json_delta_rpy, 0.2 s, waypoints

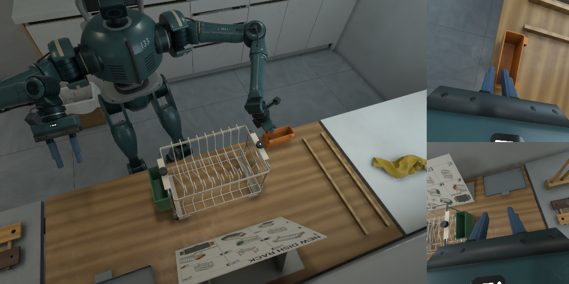R 462 -301 356, 70 -11 -71, -17 -99 -1, 40. L 487 449 84, 8 49 -87, 99 -16 0, 16. Base. Camera 977 -144 1000, -49 30 -82, 49 87 3

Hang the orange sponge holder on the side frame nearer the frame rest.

{"right": {"position": {"x": 0.1, "y": 0.1, "z": 0.0}}, "left": {"position": {"x": 2.4, "y": 8.9, "z": -16.0}, "rotation": {"roll": 0.0, "pitch": 0.0, "yaw": -0.1}}}
